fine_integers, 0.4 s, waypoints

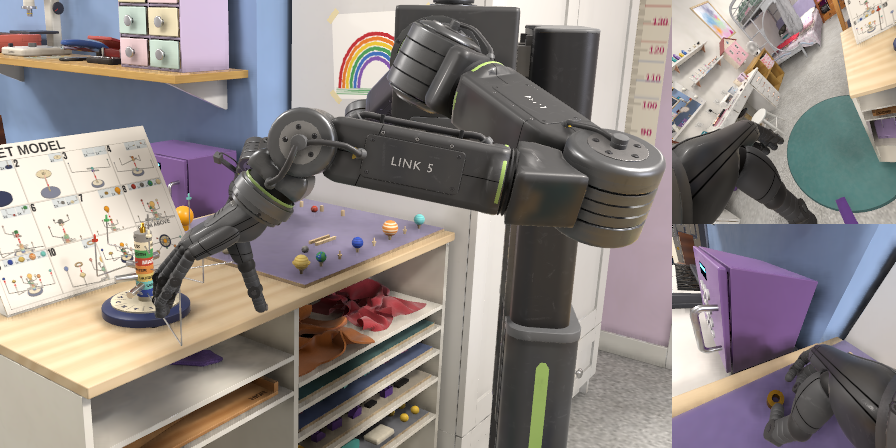R 572 -604 29, 44 3 -90, 7 -100 0, 19, tips 13 17 90, 14 60 91, 5 37 63, -8 34 55, -18 33 50. L 287 470 217, 0 0 -100, -99 -17 0, 81, tips 13 10 103, 18 -89 104, 3 -90 105, -11 -90 102, -24 -88 86. Base. Camera 57 1223 525, 13 -95 -27, -99 -14 2
57245,-60351,2905,-30433,-987,-7060,1936,1347,1679,9014,1384,6047,9121,484,3705,6257,-817,3397,5505,-1834,3297,5008,28692,47006,21669,-24016,20187,-3,8060,1267,1034,10331,1773,-8906,10425,333,-8956,10524,-1054,-9009,10211,-2367,-8789,8573,0,0,0

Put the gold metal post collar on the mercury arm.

57763,-60324,988,-30436,-972,-7056,1532,1352,1915,9009,1390,5797,9123,485,3686,6303,-814,3395,5584,-1732,3293,4995,28692,47022,21665,-24014,20185,-14,8060,1267,1034,10331,1773,-8906,10425,333,-8956,10524,-1054,-9009,10211,-2367,-8789,8573,0,4,2
